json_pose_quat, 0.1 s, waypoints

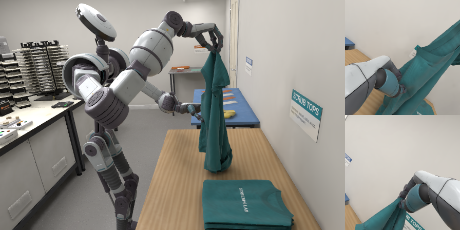R 680 -195 672, 52 25 -82, 74 35 57, 0, tips 21 49 154, 31 65 156, 4 59 153. L 616 -130 293, 47 -81 -36, -87 -49 -4, 0, tips 19 -49 153, 30 -63 155, 4 -61 154. Base. Camera 609 -1318 763, -13 93 -35, 99 11 -7
{"right": {"position": [0.680, -0.195, 0.672], "rotation": [0.157, 0.510, 0.806, 0.257], "gripper": 0.000, "thumb": [0.021, 0.049, 0.154], "index": [0.031, 0.065, 0.156], "middle": [0.004, 0.059, 0.153]}, "left": {"position": [0.616, -0.130, 0.293], "rotation": [0.273, 0.705, -0.427, 0.496], "gripper": 0.000, "thumb": [0.019, -0.049, 0.153], "index": [0.030, -0.063, 0.155], "middle": [0.004, -0.061, 0.154]}, "base": [0.000, 0.000, 0.000]}

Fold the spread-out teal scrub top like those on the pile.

{"right": {"rotation": [0.157, 0.512, 0.807, 0.250], "gripper": 0.001, "thumb": [0.026, 0.086, 0.135], "index": [0.028, 0.037, 0.142], "middle": [0.007, 0.050, 0.148]}, "left": {"position": [0.622, -0.089, 0.306], "rotation": [0.272, 0.706, -0.433, 0.490], "gripper": 0.001, "thumb": [0.026, -0.087, 0.136], "index": [0.028, -0.037, 0.143], "middle": [0.007, -0.051, 0.148]}}
